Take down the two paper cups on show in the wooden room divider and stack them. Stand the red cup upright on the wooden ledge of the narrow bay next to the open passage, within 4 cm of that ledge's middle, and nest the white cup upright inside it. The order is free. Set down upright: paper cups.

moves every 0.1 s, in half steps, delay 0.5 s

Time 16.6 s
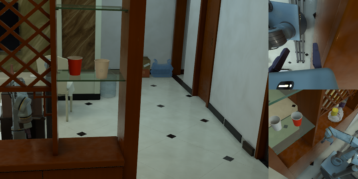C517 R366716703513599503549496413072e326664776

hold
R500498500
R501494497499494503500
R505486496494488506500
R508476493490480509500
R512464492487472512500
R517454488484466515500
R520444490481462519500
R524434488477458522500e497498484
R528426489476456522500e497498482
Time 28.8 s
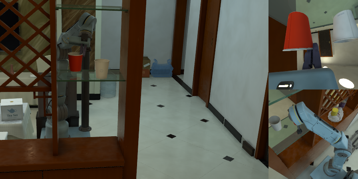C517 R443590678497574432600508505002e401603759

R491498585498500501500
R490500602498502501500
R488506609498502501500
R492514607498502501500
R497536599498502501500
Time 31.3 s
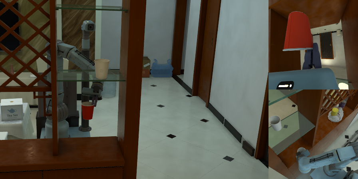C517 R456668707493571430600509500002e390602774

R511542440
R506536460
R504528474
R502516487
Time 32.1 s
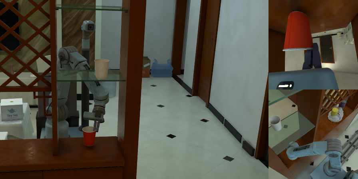C517 R462690674494573432600509501000e413607751

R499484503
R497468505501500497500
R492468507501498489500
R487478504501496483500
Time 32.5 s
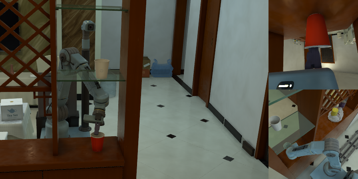C517 R462693672494573432600509501000e414608749

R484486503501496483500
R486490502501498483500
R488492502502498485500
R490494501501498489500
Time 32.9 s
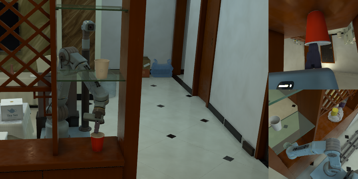C517 R462689673494573432600509501000e412607750

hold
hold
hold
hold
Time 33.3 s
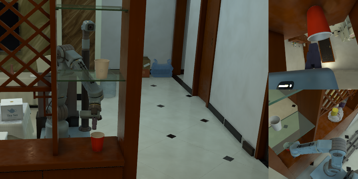C517 R459686673505574433600496503000e406605755

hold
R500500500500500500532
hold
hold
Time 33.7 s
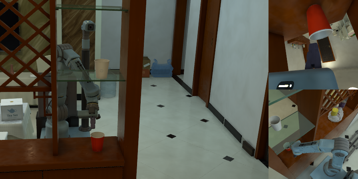C517 R458685674509574433600491504000e404604756

hold
hold
hold
R500508494
R501522483
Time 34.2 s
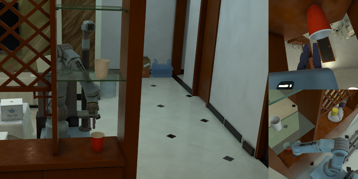C517 R458685674509574433600491504018e404604756

R501532477502500499500
R500534475
R499528477
R498522482
